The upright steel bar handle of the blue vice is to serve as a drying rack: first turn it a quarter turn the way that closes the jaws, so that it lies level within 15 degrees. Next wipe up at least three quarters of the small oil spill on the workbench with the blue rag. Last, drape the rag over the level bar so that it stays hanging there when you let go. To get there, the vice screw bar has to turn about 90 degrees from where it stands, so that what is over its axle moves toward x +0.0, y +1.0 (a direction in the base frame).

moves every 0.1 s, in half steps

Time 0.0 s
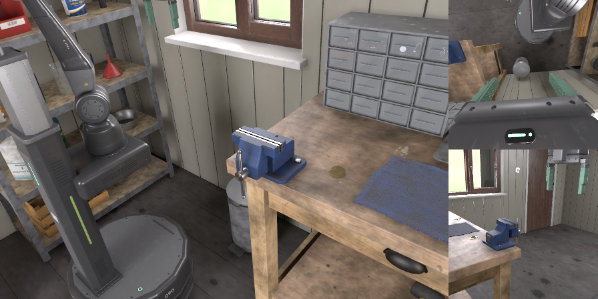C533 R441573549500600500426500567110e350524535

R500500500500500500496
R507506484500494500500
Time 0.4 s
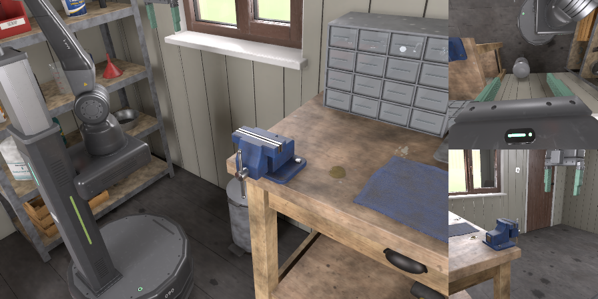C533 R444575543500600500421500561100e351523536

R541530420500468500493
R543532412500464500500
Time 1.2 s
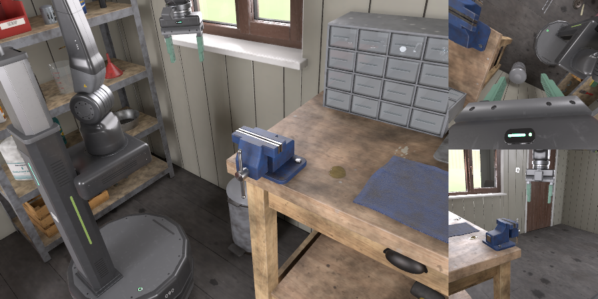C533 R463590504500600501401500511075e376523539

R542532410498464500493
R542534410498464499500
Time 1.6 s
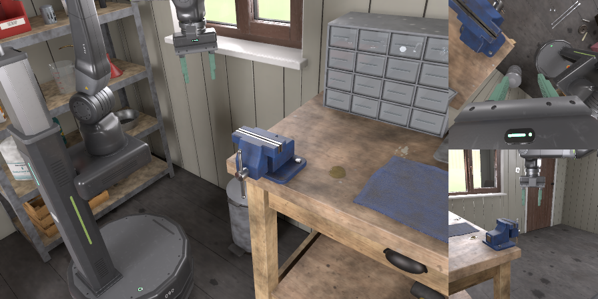C533 R473597483500600500401500483062e392526532

R543534412500464498494
R541536412500466500500
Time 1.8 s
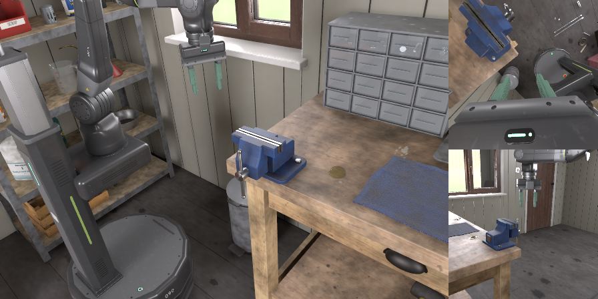C533 R477601473500600501405500470056e400528526

R541536412498468500493
R541536414498468499500
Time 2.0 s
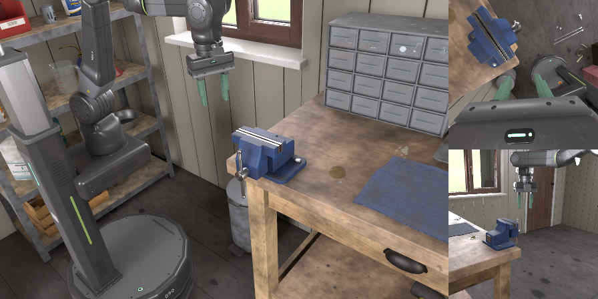C533 R482605463499600500409500458049e408532520

R541534414500470498494
R539534415500470498500
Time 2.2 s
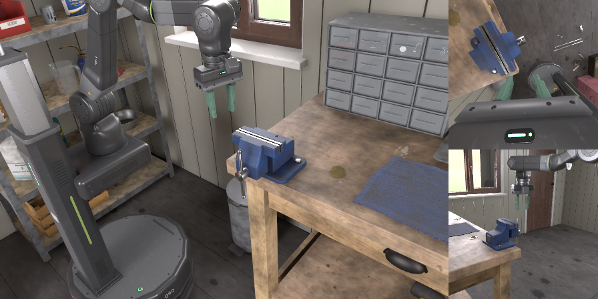C533 R487609454500600501415500448043e415537514

R539536415498470499497
R536532426498474500500
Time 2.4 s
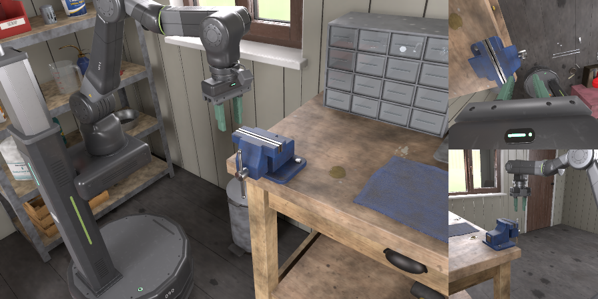C533 R491613444500600500421500439040e421543508

R527526442500480500500
R515516466500488498500
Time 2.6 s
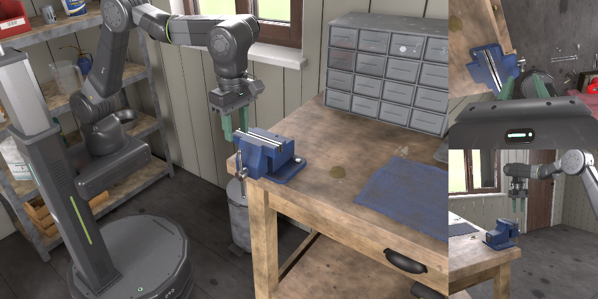C533 R494616438500600501425500434040e426548502

R503504487
hold
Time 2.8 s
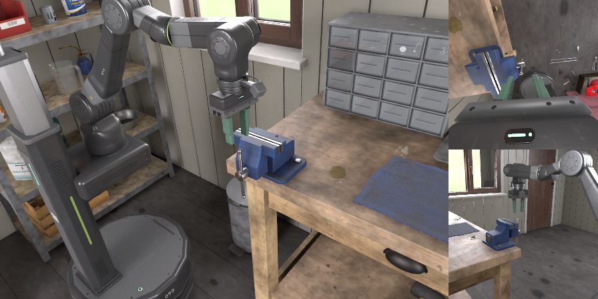C533 R494616438500600500426500433040e427550501

hold
hold
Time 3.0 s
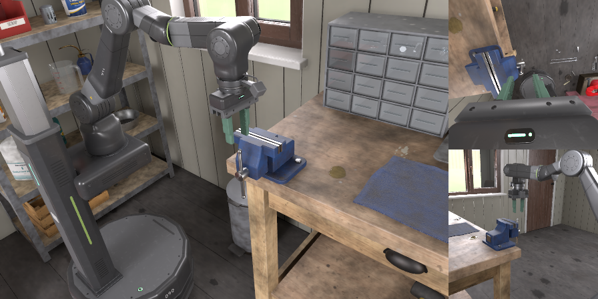C533 R494616438500600500426500433040e427549501

hold
hold
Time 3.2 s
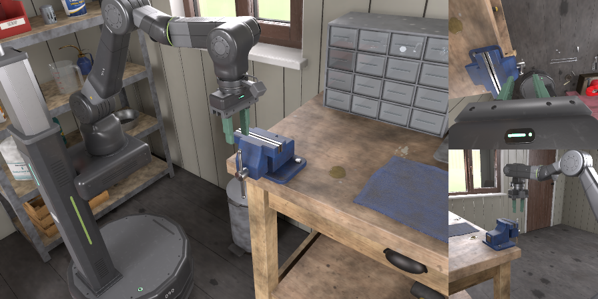C533 R494616438500600500426500433040e427549501

R499496504
hold
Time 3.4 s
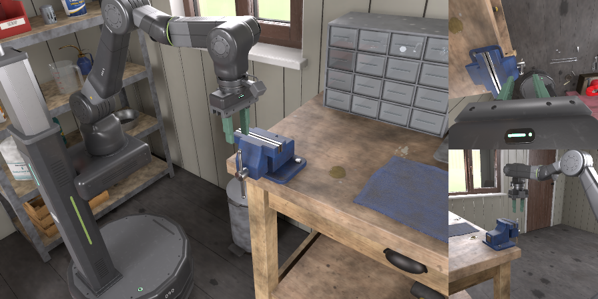C533 R494616438500600500426500433040e427549501

hold
R499504502500500500495
